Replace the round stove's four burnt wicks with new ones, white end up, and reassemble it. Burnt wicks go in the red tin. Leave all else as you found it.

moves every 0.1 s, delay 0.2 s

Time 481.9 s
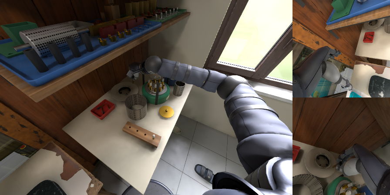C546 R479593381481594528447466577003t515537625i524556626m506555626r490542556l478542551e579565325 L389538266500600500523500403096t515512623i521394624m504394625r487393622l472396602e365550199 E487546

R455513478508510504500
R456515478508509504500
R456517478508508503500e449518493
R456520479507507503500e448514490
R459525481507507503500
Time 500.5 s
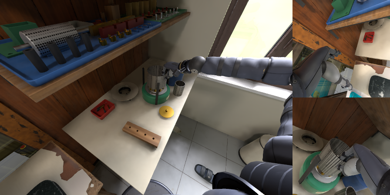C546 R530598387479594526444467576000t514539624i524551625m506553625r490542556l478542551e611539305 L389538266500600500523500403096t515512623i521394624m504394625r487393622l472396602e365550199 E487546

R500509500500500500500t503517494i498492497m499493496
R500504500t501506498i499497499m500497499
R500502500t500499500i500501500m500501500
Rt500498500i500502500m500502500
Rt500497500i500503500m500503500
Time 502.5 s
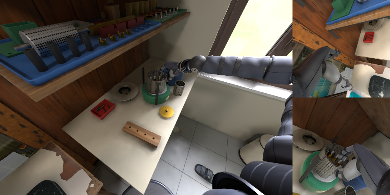C546 R531594387480595525443468576053t515513624i524581626m506581625r490540566l478540559e612537304 L389538266500600500523500403096t515512623i521394624m504394625r487393622l472396602e365550199 E487546

R522501502497499497500
R524502503496499497500
R523504503496498497500
R523506504496498497500
R522506505496498496500
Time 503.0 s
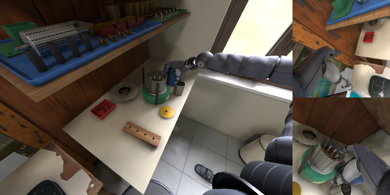C546 R540594388484597520441474576087t515496624i524598626m506598625r490540566l479539560e614538302 L389538266500600500523500403096t515512623i521394624m504394625r487393622l472396602e365550199 E487546

R519508506495497496500
R516508507495497496500
R515510510495498495500
R515511513496498496500
R514511515497498496500
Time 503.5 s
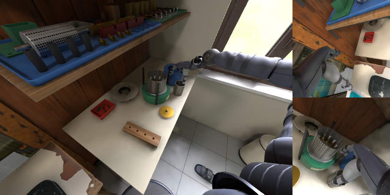C546 R552598391490599510435486575087t515496624i524598626m506598625r490540566l479539560e614541303 L389538266500600500523500403096t515512623i521394624m504394625r487393622l472396602e365550199 E487546

R514512516497498496500
R513512517497498497500
R512513517497499498500e485505513
R510513515498500498500
R508513512499500498500
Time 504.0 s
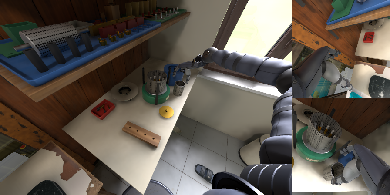C546 R560605400496600503432495573087t515496624i524598626m506598625r490540566l479539560e607545310 L389538266500600500523500403096t515512623i521394624m504394625r487393622l472396602e365550199 E487546

R506513509499499498500
R504512507
R503512505
R501511503499500499500
R501507501
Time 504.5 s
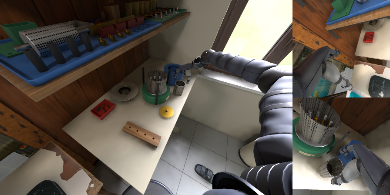C546 R564612405499600501431499572087t515496624i524598626m506598625r490540566l479539560e602548314 L389538266500600500523500403096t515512623i521394624m504394625r487393622l472396602e365550199 E487546

hold
hold
hold
R500507500
R500515500t500505500i500497500m500496500
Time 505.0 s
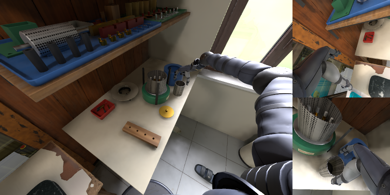C546 R564615406500600500431500572087t515496624i524598626m506598625r490540566l479539560e601550315 L389538266500600500523500403096t515512623i521394624m504394625r487393622l472396602e365550199 E487546

R499518500t500513500i500489500m500488500
R499516501i500489500
R500509501t500512500i500490500m500488500
Rt500503500i499501500m500500499
Rt501511500i499498500m500498499r500501498l500501498
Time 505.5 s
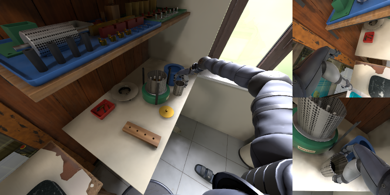C546 R564622406500600500431500572070t515504624i524589626m506588626r490540566l479539560e599554316 L389538266500600500523500403096t515512623i521394624m504394625r487393622l472396602e365550199 E487546

Rt501517500i499495500m500494499r500500497l500500497
Rt501518499i499492500m500492499r500500497
Rt501519499i499489500m500489499r500500497l501500497
R500500499r500500497
R500493499t500518499r500500497l501501498
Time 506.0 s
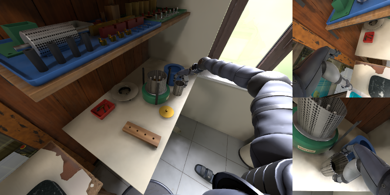C546 R564622406500600500431500572069t515506624i524590625m506589625r490540562l479539557e599554316 L389538266500600500523500403096t515512623i521394624m504394625r487393622l472396602e365550199 E487546

R501483499r500500497l500500498e504488498
R501468496e508481494
R501457490r500501497l500500498e514478489
R502453483e519475483
R502451477500501500500e522475479
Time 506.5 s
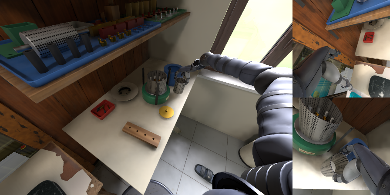C546 R565610403500600500431500573068t515506624i524590625m506589625r491540558l479540553e603547313 L389539266500600500524500403096t515512623i521394624m504394625r487393622l472396602e365550199 E487546

R502453471r499501499l500501499e524479475
R501456467e523482474
R498459466
R493462466r500501499l500501499
R487468472
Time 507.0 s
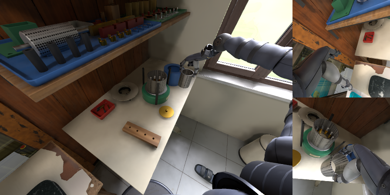C546 R565585388500600501432500573068t515506624i524590625m506589625r490541557l479541552e616536300 L389538266500600500523500403096t515512623i521394624m504394625r487393622l472396602e365550199 E487546

R481474481
R474481491499499500500
R467487501500498500500
R459492511e476484521
R454496519e467483528
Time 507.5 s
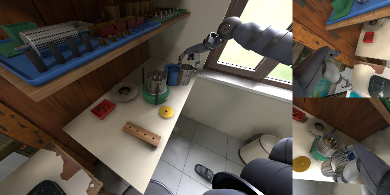C546 R553572379500600500431500572068t515506624i524590625m506589625r490542556l478542551e616532298 L389538266500600500523500403096t515512623i521394624m504394625r487393622l472396602e365550199 E487546

R452498526500499500500e461488531
R454501529e458493531
R457502530e457497528
R462503528e458500524
R472504522e467502517
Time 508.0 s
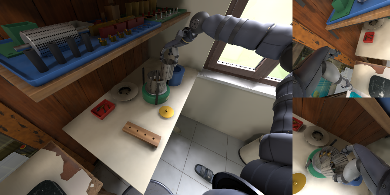C546 R530571391501600500430501571068t515506624i524590625m506589625r490542556l478542551e599526311 L389539266500600500524500403096t515512623i521394624m504394625r487393622l472396602e365550199 E487546

R483504514
R493502506
hold
R501499500
hold
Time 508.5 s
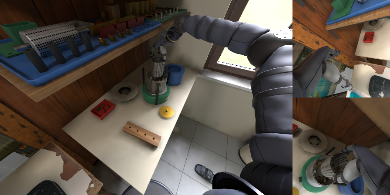C546 R519573400501600500430500571068t515506624i524590625m506589625r490542556l478542551e584527320 L389538266500600500523500403096t515512623i521394624m504394625r487393622l472396602e365550199 E487546

R500501500
R501510501
R502520501
R502529500
R501533500
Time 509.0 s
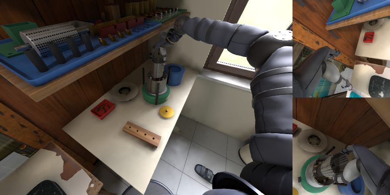C546 R519578400501600500430500572068t515506624i524590625m506589625r490542556l478542551e584529320 L389538266500600500523500403096t515512623i521394624m504394625r487393622l472396602e365550199 E487546

R501534500e501511503
R500533499
R499528499
R500521500
R500514500
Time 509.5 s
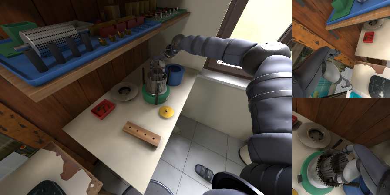C546 R520594400501600500430500571068t515506624i524590625m506589625r490542556l478542551e585534321 L389538266500600500523500403096t515512623i521394624m504394625r487393622l472396602e365550199 E487546

R500509500t500514500i500493501m500493500r500501500
R500505500t500505500i500498500m500497500
R500502500t500499500i500501500m500501500r500499500
Rt500498500i500502500m500502500r500499500
Rt500497500i500503500m500503500
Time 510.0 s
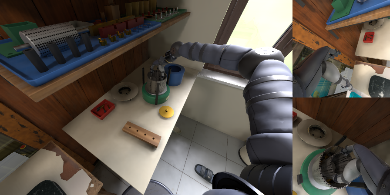C546 R519600400500600500430500572072t515504624i524591625m506591625r490542556l478542551e585538322 L389538266500600500523500403096t515512623i521394624m504394625r487393622l472396602e365550199 E487546

Rt500496500i500504500m500504500
Rt500493500i500505500m500506500r500500503l500500503
Rr500499503l500499503
R500498500t500497500r500499507l501498506
R500493500l500499504
R500489500
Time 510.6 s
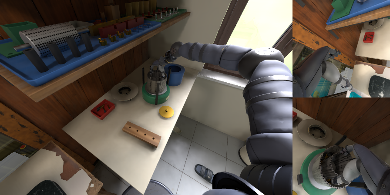C546 R519600400500600500430500572086t515497624i524597625m506597625r490541560l478540554e585538322 L389538266500600500523500403096t515512623i521394624m504394625r487393622l472396602e365550199 E487546

R500488499r500500502l500500502
R500490499r500500502
R501494500
Rr500500502l501500501
hold
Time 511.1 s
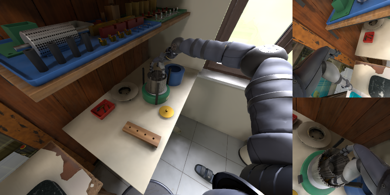C546 R520595400500600500430500571086t515497624i524597625m506597625r490541565l478540558e586536322 L389538266500600500523500403096t515512623i521394624m504394625r487393622l472396602e365550199 E487546

Rl500499501
R499497500t500499500i500501500m500501500
R499490501e497493500
R499485501
R499486500500501500500
R499491500
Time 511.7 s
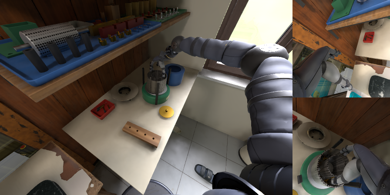C546 R519592400500600500430500572087t515496624i524598625m506598625r490541566l478539560e585534321 L389538266500600500523500403096t515512623i521394624m504394625r487393622l472396602e365550199 E487546

R500496500500501500500
R500499500
hold
hold
R501504499504500502500
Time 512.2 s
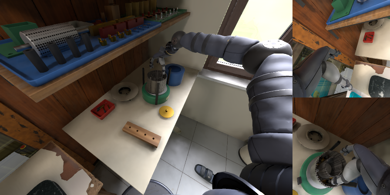C546 R519589400500600500431500573088t515496624i524598625m506598625r490541566l478539560e585533321 L389539266500600500523500403096t515512623i521394624m504394625r487393622l472396602e365550199 E487546

R502508497508500504500
R502511496507500503500
R501512498504500502500t500505500i500496500m500496500
R500514499t500512500i500488500m500488500
R500512500t500512500i500488500m500488500
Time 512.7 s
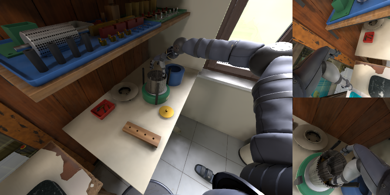C546 R519594400496599509431490572086t515497624i524597626m506597625r490541566l478539560e590535319 L389538266500600500523500403096t515512623i521394624m504394625r487393622l472396602e365550199 E487546

R500507500t500511500i500489500m500488500
Rt500501500i499500500m501500500
Rt501505500i499500500m501500500r500500498l501500499
Rt501505500m500501500r500500497l501501498
Rt501510500i500495500m500495500l501500497
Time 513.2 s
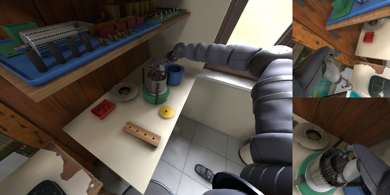C546 R519597400496599510432490572063t515508624i524586626m506585625r490541566l478539560e590536320 L389538266500600500523500403096t515512623i521394624m504394625r487393622l472396602e365550199 E487546

Rt500510499i500494499m499494499r500500497l500500497
R500499500t500511499i500493500m500493499r500500497l500500498
R500494500t500511499i500493500m500492499r500500497l500500498e499494499
R500491500t499495501i500499501m500500501r500500502l500500502
Rl500499503
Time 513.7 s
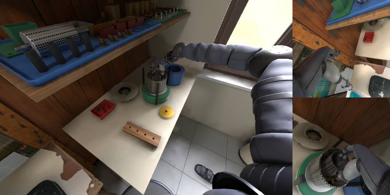C546 R520596400496599510432490572041t516522624i523578625m506577624r490540561l479539555e590535319 L389538266500600500523500403096t515512623i521394624m504394625r487393622l472396602e365550199 E487546

Ri500503500
Rt500497500r500500502l500500502
Rr500500502
hold
R500496500
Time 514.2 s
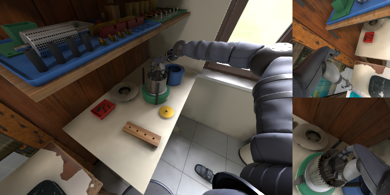C546 R519595400496599509432490572050t514514625i523579626m506579625r491540565l478539559e590535319 L389538266500600500523500403096t515512623i521394624m504394625r487393622l472396602e365550199 E487546

R501492500500502500500t500503500i500497500m500497500
R509490504501505501500t500505500i500495500m500495500
R518490509501507501500t500502500i500499500m500499500
R529490516501509502500t501507499i500497499m500497499r500500499l501500499
R538489523502511503500t500502500i500498500m500499500r499500500l501500500e509499495
R542491527503513503500t501508499i500495500m500495499r500500499l500500499
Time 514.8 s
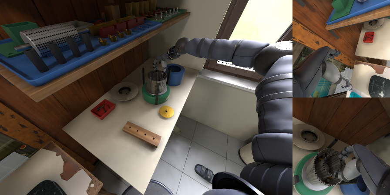C546 R525590403495599511438489577044t515518625i523577626m506576625r491540566l478539559e593533317 L389538266500600500523500403096t515512623i521394624m504394625r487393622l472396602e365550199 E487546

R543493529503514503500t500498500i500499500m500499500r500500501l500500501
R541501529502513502500t500498500
R540509531502512502500
R538519530501511501500e490514508
R535526527500510500500
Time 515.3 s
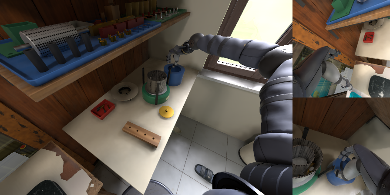C546 R546587417493598516457483589038t515521624i523573625m506573625r490540566l479539559e595535317 L389538266500600500523500403096t515512623i521394624m504394625r487393622l472396602e365550199 E487546

R528531521500508500500
R521536516500507500500
R513533510500506499500
R506526504500504499500
R502515501
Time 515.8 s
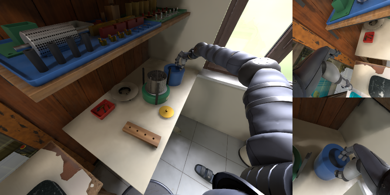C546 R563602430495598517474482595039t515520624i523574625m506574625r490540566l479539560e588547322 L389538266500600500523500403096t515512623i521394624m504394625r487393622l472396602e365550199 E487546

hold
hold
hold
R500508500
R500517500t500504500i500497500m500497500
